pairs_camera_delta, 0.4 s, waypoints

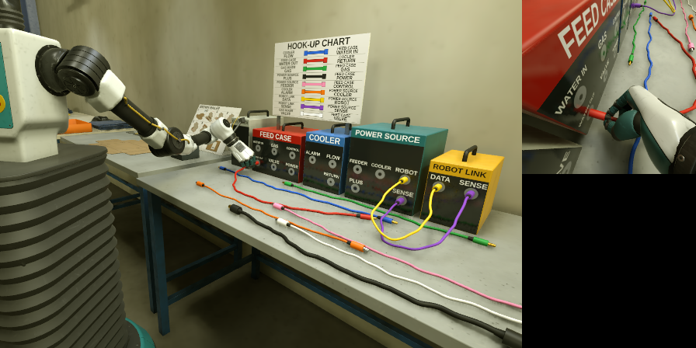R -44 -40 1361, 23 65 72, 69 41 -60, 0, tips 13 44 121, 17 53 125, 7 45 63, -10 43 56, -22 42 51. Base. Camera 377, 3 -96 -28

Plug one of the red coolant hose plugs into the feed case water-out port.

position x=-1 y=-2 z=-4 rotation rx=+0.7 ry=-0.3 rz=-0.7 thumb thumb_x=+7 thumb_y=+27 thumb_z=-15 index index_x=+7 index_y=-32 index_z=-20 ring ring_x=+0 ring_y=+0 ring_z=+0 little little_x=+0 little_y=+0 little_z=+0 | base forward=+0 left=+0 turn_left=+0.0
